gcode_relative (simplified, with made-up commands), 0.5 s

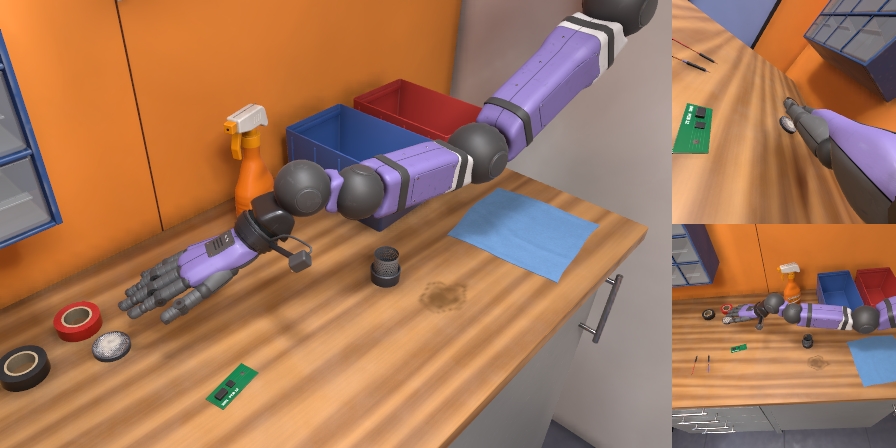R 633 -496 903, 14 -18 -97, 60 -76 23, 27, tips 55 104 75, 27 141 91, 4 151 96, -17 141 93, -40 120 81. Base. Camera 1142 -131 1501, -77 -25 -59, -32 95 1

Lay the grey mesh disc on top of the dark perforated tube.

G91 G1 X15.6 Y-5.7 Z-29.0 A-0.4 B-0.2 C0.0 S27.0
